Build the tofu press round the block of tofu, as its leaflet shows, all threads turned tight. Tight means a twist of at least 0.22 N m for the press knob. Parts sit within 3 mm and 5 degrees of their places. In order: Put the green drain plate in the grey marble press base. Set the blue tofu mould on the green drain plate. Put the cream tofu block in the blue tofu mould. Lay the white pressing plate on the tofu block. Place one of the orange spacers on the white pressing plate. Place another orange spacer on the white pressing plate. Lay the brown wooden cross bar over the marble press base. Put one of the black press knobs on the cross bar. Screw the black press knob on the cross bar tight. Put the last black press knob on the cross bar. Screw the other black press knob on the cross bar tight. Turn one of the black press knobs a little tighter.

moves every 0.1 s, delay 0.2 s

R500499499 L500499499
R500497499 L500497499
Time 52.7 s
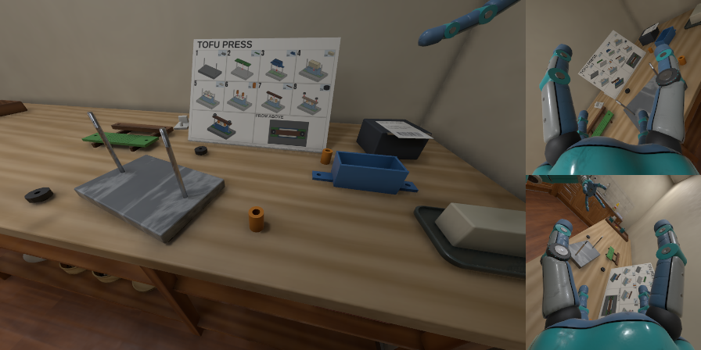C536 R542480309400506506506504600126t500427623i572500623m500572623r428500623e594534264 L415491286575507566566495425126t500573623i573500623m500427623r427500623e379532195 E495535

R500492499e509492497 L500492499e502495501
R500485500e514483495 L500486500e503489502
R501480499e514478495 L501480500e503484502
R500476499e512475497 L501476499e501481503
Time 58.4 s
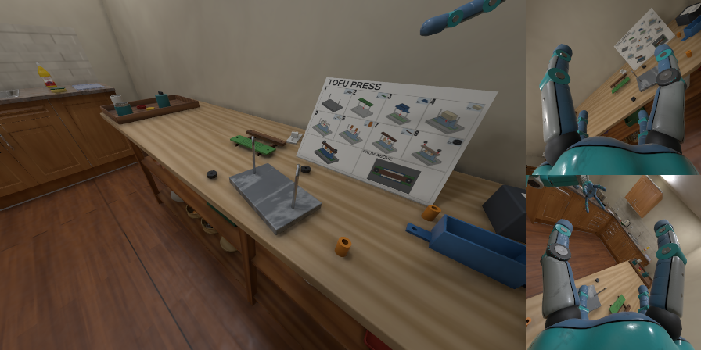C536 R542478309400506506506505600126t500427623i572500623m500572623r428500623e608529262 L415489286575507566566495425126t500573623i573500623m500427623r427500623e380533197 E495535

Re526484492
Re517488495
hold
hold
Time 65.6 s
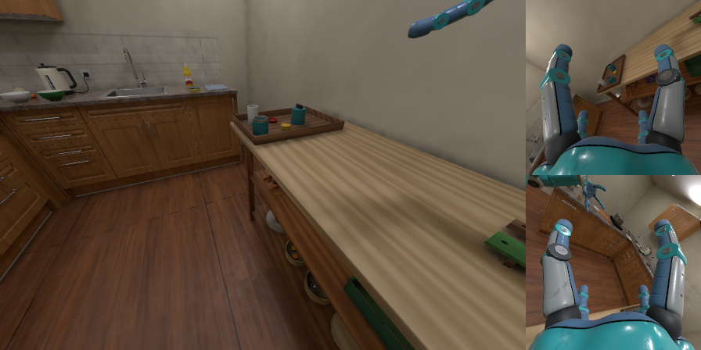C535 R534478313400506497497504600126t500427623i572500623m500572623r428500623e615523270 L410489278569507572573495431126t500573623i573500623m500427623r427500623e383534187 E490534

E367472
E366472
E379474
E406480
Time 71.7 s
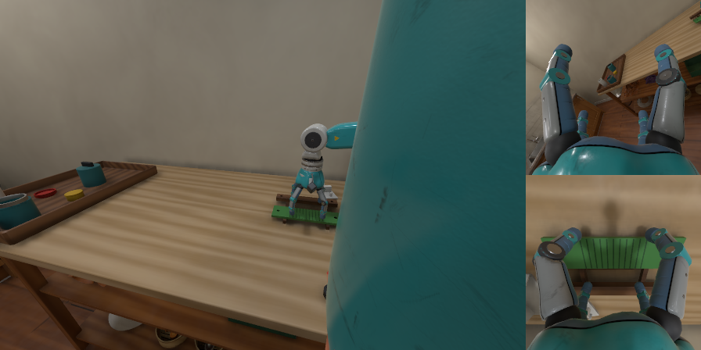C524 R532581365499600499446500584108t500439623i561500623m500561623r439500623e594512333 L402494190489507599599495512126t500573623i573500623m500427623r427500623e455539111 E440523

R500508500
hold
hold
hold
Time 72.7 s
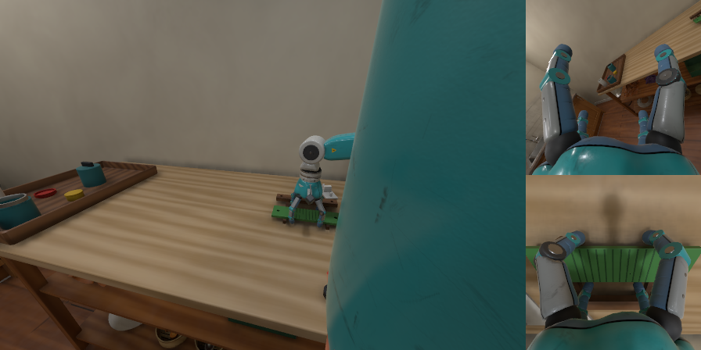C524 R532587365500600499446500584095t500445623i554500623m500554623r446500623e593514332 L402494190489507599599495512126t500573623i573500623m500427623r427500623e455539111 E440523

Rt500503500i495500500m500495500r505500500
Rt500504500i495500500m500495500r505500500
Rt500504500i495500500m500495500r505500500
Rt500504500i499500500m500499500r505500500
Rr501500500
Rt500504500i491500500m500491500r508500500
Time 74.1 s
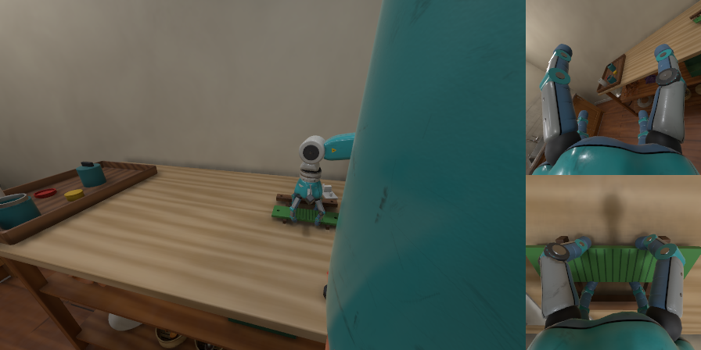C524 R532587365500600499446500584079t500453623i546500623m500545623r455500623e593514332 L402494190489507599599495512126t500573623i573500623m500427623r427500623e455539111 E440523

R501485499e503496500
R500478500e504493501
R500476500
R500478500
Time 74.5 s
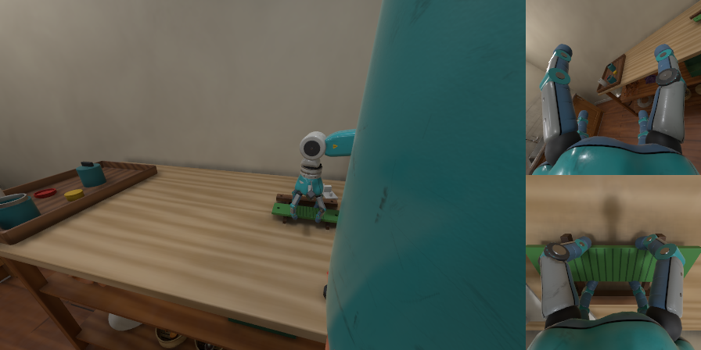C524 R532581365499600500446500584078t500453623i546500623m500545623r456500623e595512332 L402494190489507599599495512126t500573623i573500623m500427623r427500623e455539111 E440523

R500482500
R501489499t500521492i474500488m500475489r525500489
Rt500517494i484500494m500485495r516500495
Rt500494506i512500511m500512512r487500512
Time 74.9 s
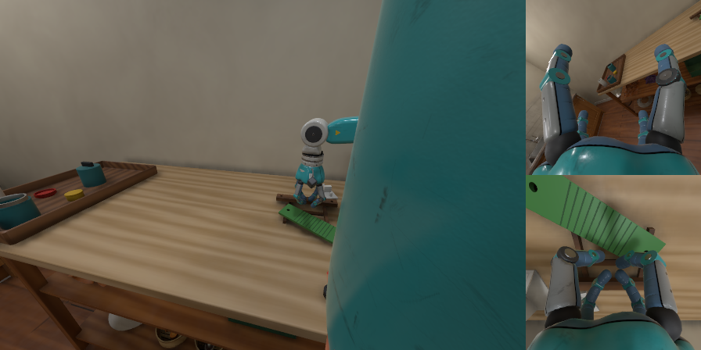C524 R532574365500600500446500584014t500480617i508500612m500508612r492500612e596508333 L402494190489507599599495512126t500573623i573500623m500427623r427500623e455539111 E440523

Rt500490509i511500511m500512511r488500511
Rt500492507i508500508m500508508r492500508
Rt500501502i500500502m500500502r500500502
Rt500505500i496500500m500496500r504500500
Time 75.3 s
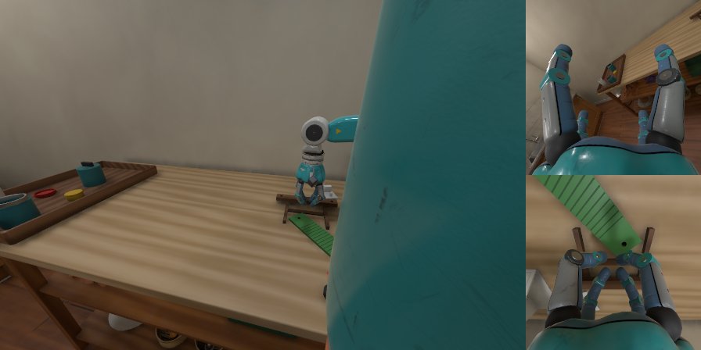C524 R532574365500600499446500584025t500478623i517500623m500517623r483500623e596508333 L402494190489507599599495512126t500573623i573500623m500427623r427500623e455539111 E440523

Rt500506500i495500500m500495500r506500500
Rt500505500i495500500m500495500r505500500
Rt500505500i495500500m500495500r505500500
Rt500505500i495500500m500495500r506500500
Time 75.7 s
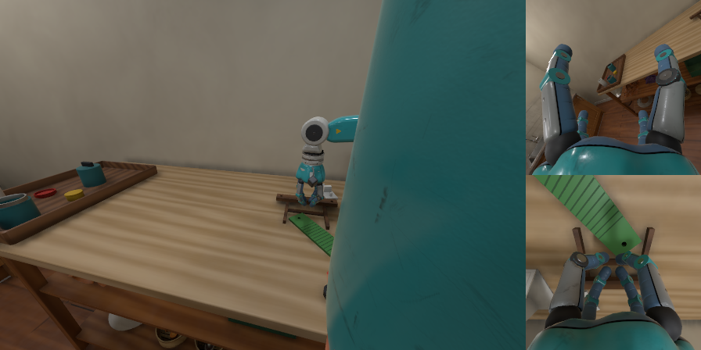C524 R532574365500600499446500584014t500484623i512500623m500512623r488500623e596508333 L402494190489507599599495512126t500573623i573500623m500427623r427500623e455539111 E440523

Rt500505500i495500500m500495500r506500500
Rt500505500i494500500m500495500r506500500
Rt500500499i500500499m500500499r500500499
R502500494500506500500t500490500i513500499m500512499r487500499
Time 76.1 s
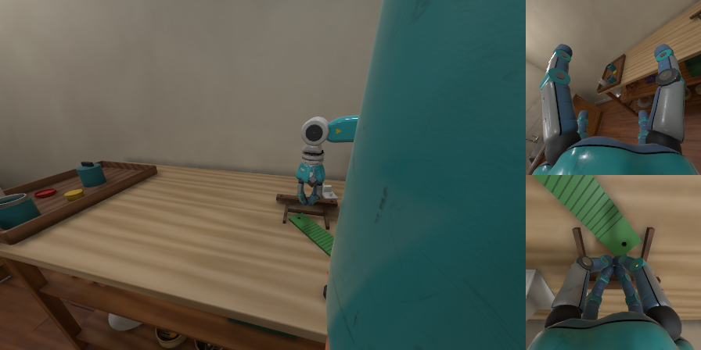C524 R532574365500600499446500584005t500490623i508500624m500508624r493500624e596508333 L402494190489507599599495512126t500573623i573500623m500427623r427500623e455539111 E440523

R504502486500514500500t500481500i521500499m500520499r479500499
R506503481500520500500t500476500i527500500m500527500r472500500
R507503479500525500500t500474500i529500500m500529500r471500500
R506503480501527500500t500474500i529500500m500529500r471500500e508514481
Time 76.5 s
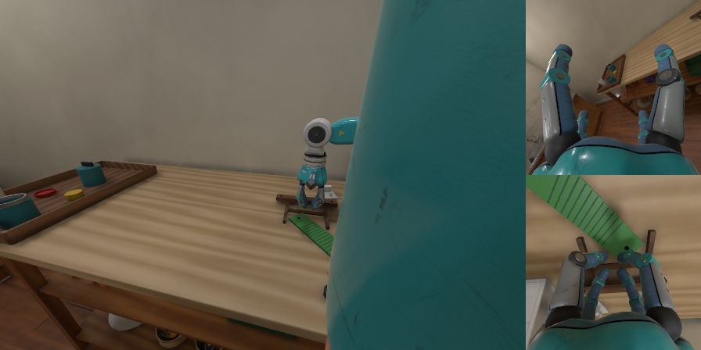C524 R534575359500600499467500594047t500468623i529500624m500529624r471500624e598509330 L402494190489507599599495512126t500573623i573500623m500427623r427500623e455539111 E440523

R505504480501527500500t500475499i527500499m500527499r473500499e507516480
R506504480500527500500t500483499e507515480
R506503480500526500500i510500499m500510499
R505502482500521500500
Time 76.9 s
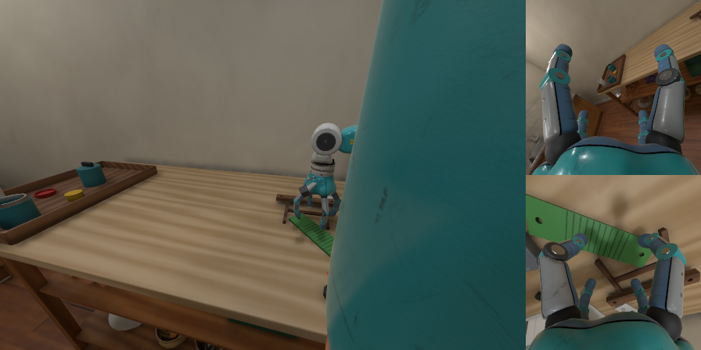C524 R536577351500600500502500600101t500442623i556500623m500557623r444500624e602515322 L402494190489507599599495512126t500573623i573500623m500427623r427500623e455539111 E440523

R504502485500515500500
R502501492500508500500
R501500497
hold
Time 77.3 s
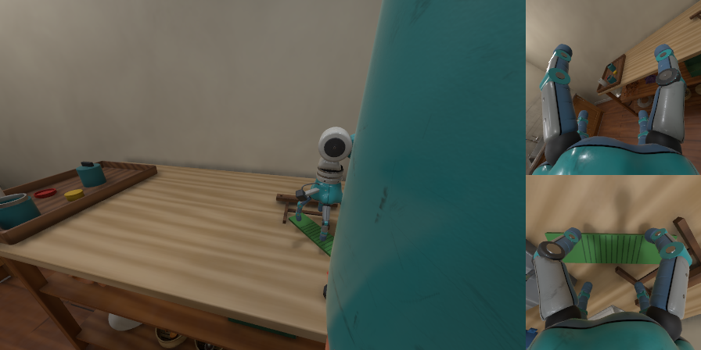C524 R538578345500600500526500597108t500439623i560500623m500560623r440500623e604518316 L402494190489507599599495512126t500573623i573500623m500427623r427500623e455539111 E440523

hold
hold
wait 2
R500507500
R500515500
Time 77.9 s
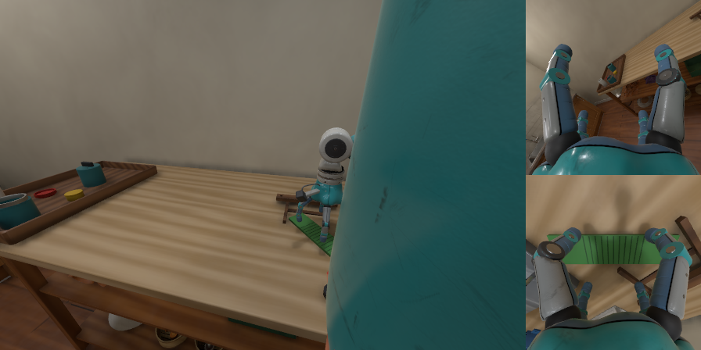C524 R538578345500600500526500597108t500439623i560500623m500560623r440500623e604518316 L402494190489507599599495512126t500573623i573500623m500427623r427500623e455539111 E440523

R500518500
R500518500e496509495
R500516500e496509495
R500512500e497506497
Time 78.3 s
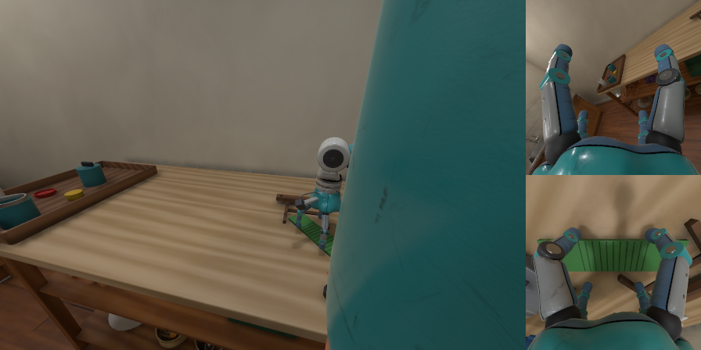C524 R538586345500600500526500597108t500439623i560500623m500560623r440500623e603521314 L402494190489507599599495512126t500573623i573500623m500427623r427500623e455539111 E440523

R500506500e498503498
hold
hold
hold
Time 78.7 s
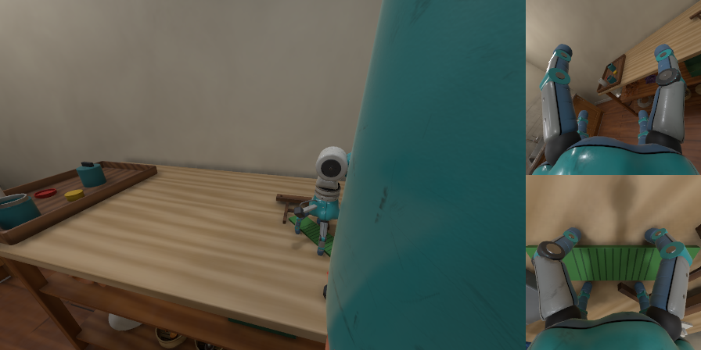C524 R538589345499600500526500597108t500439623i560500623m500560623r440500623e602523314 L402494190489507599599495512126t500573623i573500623m500427623r427500623e456539111 E440523

R501502500t500509500i494500500m500495500r506500500
hold
Rt500507500m500495500
R501503500t500503501i493500501m500494501r507500501
Ri493500501r507500501
Rt500501501
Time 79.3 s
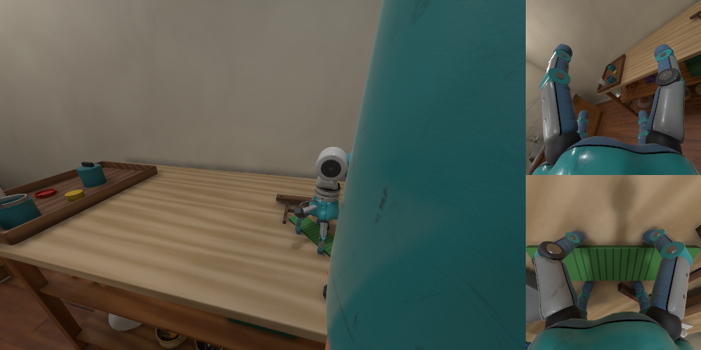C524 R538589345499600500526500597098t500444623i556500623m500556623r443500623e602523314 L402494190489507599599495512126t500573623i573500623m500427623r427500623e456539111 E440523

Rt500498500i494500500m500495500r506500500
Ri494500500r506500500
R501502499i494500500m500495500r506500500
R501494499i494500501m500495500r507500501
R500485499i494500501m500495500r507500501
R500477500500500500500t500499500i494500500m500495500r506500500
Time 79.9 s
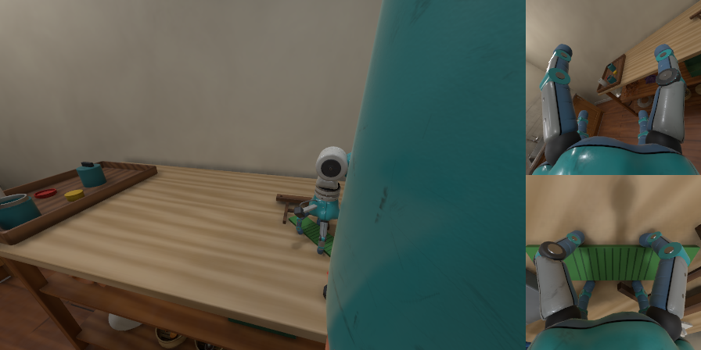C524 R538588345500600500526500597095t500443623i550500623m500551623r450500623e602523314 L402494190489507599599495512126t500573623i573500623m500427623r427500623e456539111 E440523

R500476500i495500500m500495500r505500500
R501480500i495500500m500495500r505500500
R500486500i495500500m500495500r505500500e502498501
R500492500i495500500m500495500r505500500
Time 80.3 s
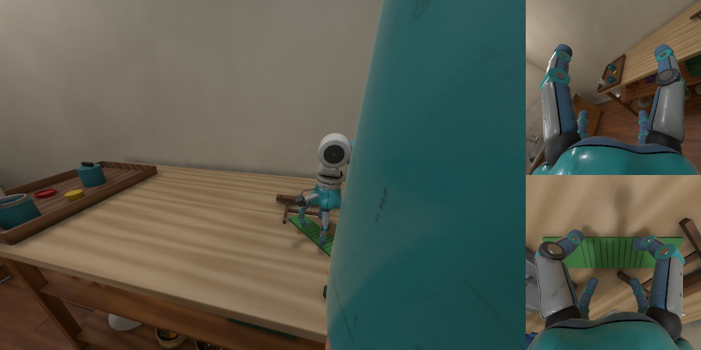C524 R538579345500600500526500597090t500442623i543500623m500545623r457500623e604519316 L402494190489507599599495512126t500573623i573500623m500427623r427500623e455539111 E440523

Ri495500500m500495500r505500500
Ri495500500m500495500r505500500
Ri495500500m500495500r505500500
Ri495500500m500495500r505500500
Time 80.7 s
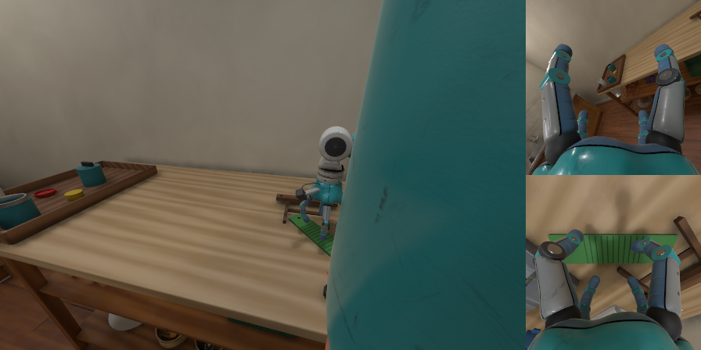C524 R538577345500600500526500597085t500442623i538500623m500540623r462500623e604519316 L402494190489507599599495512126t500573623i573500623m500427623r427500623e455539111 E440523

Ri495500500m500495500r505500500
Ri495500500m500495500r505500500
Ri495500500m500495500r505500500
Ri495500500m500495500r505500500
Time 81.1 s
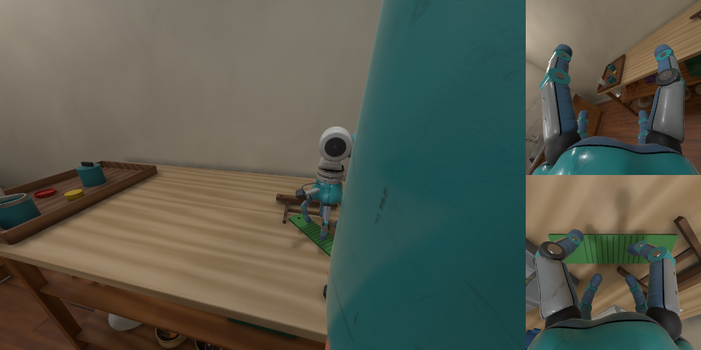C524 R538577345500600500526500597079t500442623i533500623m500535623r467500623e604519316 L402494190489507599599495512126t500573623i573500623m500427623r427500623e455539111 E440523

Ri495500500m500495500r505500500
Ri495500500m500495500r505500500
Ri495500500m500495500r505500500
Ri495500500m500495500r505500500
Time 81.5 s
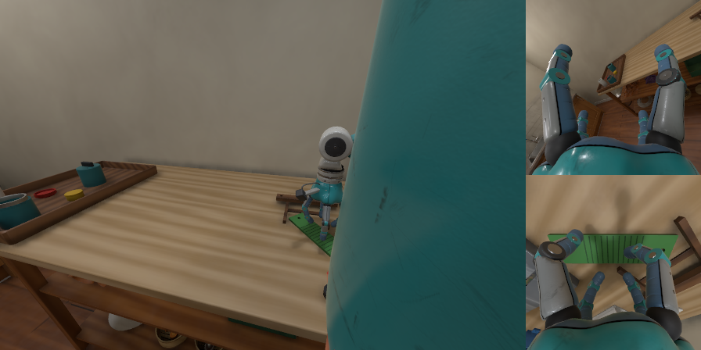C524 R538577345500600500526500597074t500442623i527500623m500529623r473500623e604519316 L402494190489507599599495512126t500573623i573500623m500427623r427500623e455539111 E440523

Ri495500500m500495500r505500500
Ri495500500m500495500r505500500
Ri495500500m500495500r505500500
Ri495500500m500495500r505500500
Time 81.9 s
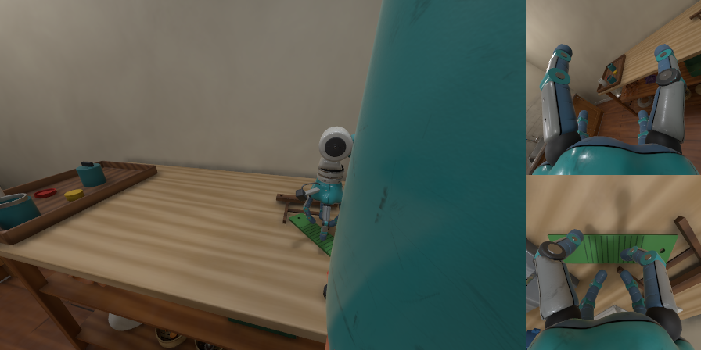C524 R538577345500600500526500597068t500442623i521500623m500523623r479500623e604519316 L402494190489507599599495512126t500573623i573500623m500427623r427500623e455539111 E440523

Ri495500500m500495500r505500500
Ri495500500m500495500r505500500
Ri494500500m500495500r505500500
Ri494500500m500495500r506500500
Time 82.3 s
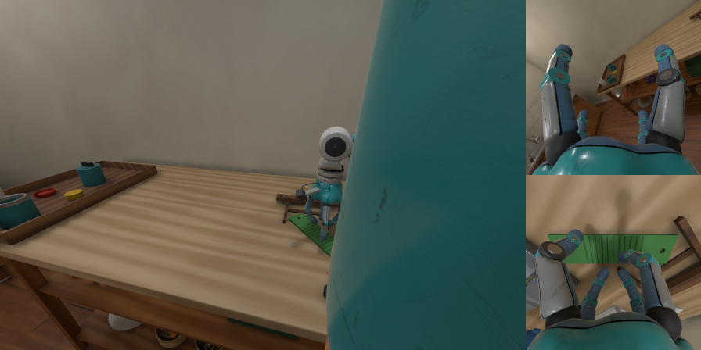C524 R538577345500600500526500597062t500442623i516500623m500518623r484500623e604519316 L402494190489507599599495512126t500573623i573500623m500427623r427500623e455539111 E440523

Ri494500500m500495500r506500500
Ri494500500m500495500r506500500
Ri494500499m500494499r506500499
Ri494500499m500494499r506500499
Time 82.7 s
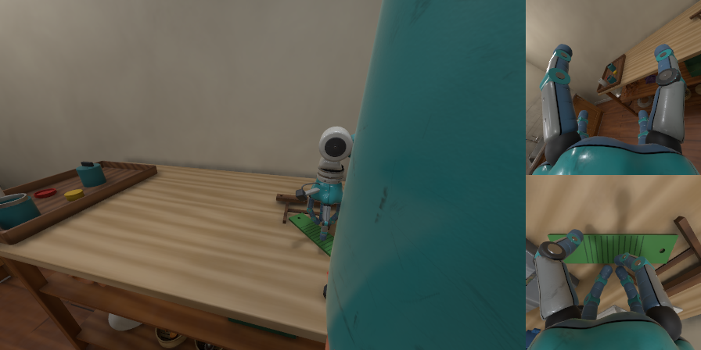C524 R538577345500600500526500597057t500442623i509500624m500512623r490500624e604519316 L402494190489507599599495512126t500573623i573500623m500427623r427500623e455539111 E440523

Rm500495499r505500499
Ri504500500m500503500r496500500
Ri504500500m500504500r496500500
Ri504500500m500504500r496500500
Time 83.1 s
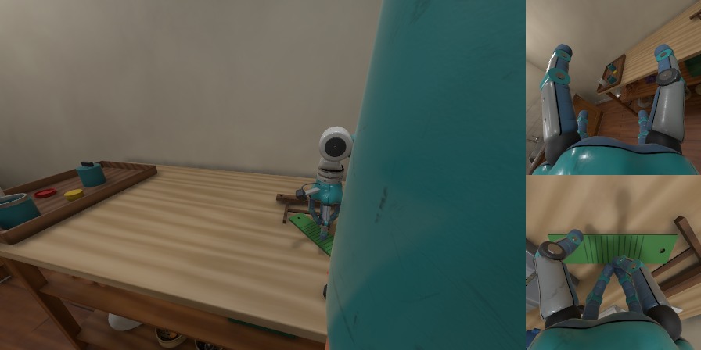C524 R538577345500600500526500597054t500442623i507500624m500510624r493500624e604519316 L402494190489507599599495512126t500573623i573500623m500427623r427500623e455539111 E440523

Ri504500500m500505501r496500500
Ri504500500m500506501r496500500
Ri504500500m500506501r496500500
Ri505500501m500506501r494500501
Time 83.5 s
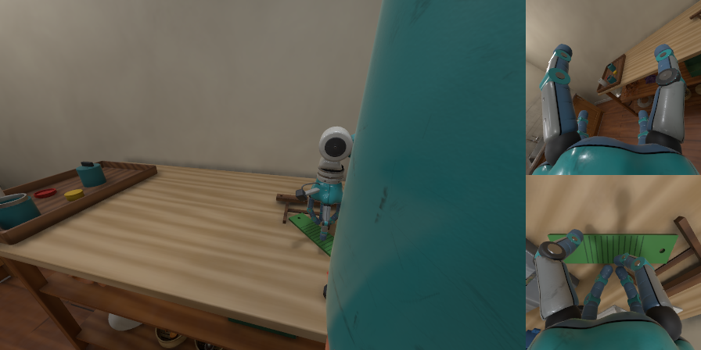C524 R538577345500600500526500597060t500442623i511500623m500515624r489500623e604519316 L402494190489507599599495512126t500573623i573500623m500427623r427500623e455539111 E440523

Ri506500501m500507501r494500501
Ri506500501m500507501r493500501
Ri506500501m500507501r493500501
Ri507500501m500507501r493500501
